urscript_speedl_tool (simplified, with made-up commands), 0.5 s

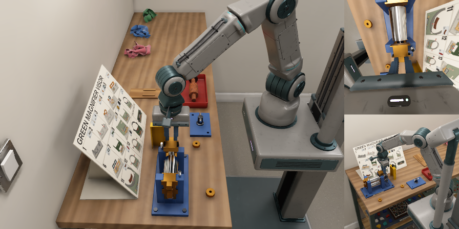R -13 668 668, -1 100 0, -100 -1 4, 16. Base. Camera 1684, -1 65 76, 100 2 0

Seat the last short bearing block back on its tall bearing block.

speedl(in_tool([0.000, 0.000, 0.009, 0.00, 0.00, 0.00]), a=5)
rq_move(254)
set_base([0.000, 0.000, 0.000])
